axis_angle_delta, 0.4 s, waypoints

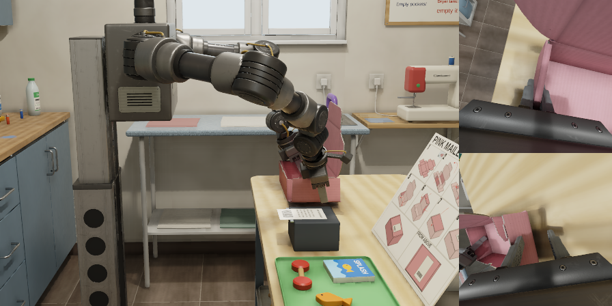R 556 -226 909, 27 47 -84, -2 -87 -49, 48. L 564 114 865, 45 -1 -89, -2 -100 0, 9. Base. Camera 229 -1747 1385, 4 97 -23, 100 -4 -1

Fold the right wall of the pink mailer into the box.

right position: -0.1 3.4 -1.1; rotation: 0.86 -0.42 -0.30 18.1; gripper: 8.3
left position: 0.0 0.0 -0.3; rotation: 0.12 -0.53 0.84 0.3; gripper: 0.0
base: 0.0 0.0 0.0
